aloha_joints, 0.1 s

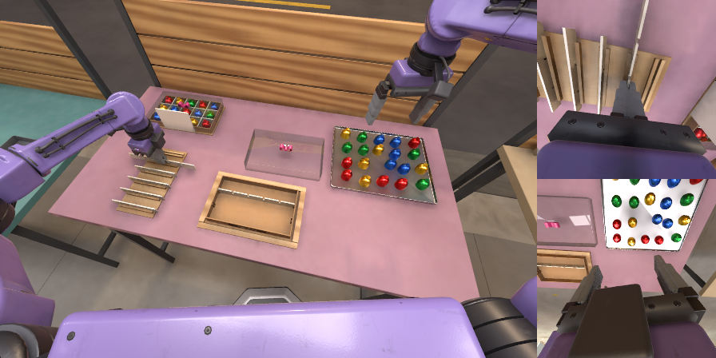R joints 152 44 30 98 -23 -95 56, 502 -304 1104, 0 0 -100, 0 -100 0, 94. L joints 84 53 84 80 -63 -94 -49, 573 337 879, 0 0 -100, 97 -25 0, 2. Torso joints 759. Base. Head -2 58. Camera 119 -2 1461, 53 -2 -85, -3 -100 0
[1.468, 0.926, 1.472, 1.392, -1.107, -1.649, -0.852, 0.02, 2.647, 0.766, 0.531, 1.702, -0.394, -1.659, 0.979, 1.00, 0.759, 0.000, 0.000, 0.000, -0.035, 1.011]

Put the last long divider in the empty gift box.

[1.481, 0.931, 1.472, 1.402, -1.096, -1.665, -0.841, 0.00, 2.647, 0.766, 0.531, 1.702, -0.394, -1.659, 0.978, 1.00, 0.759, 0.000, 0.000, 0.000, -0.034, 1.010]
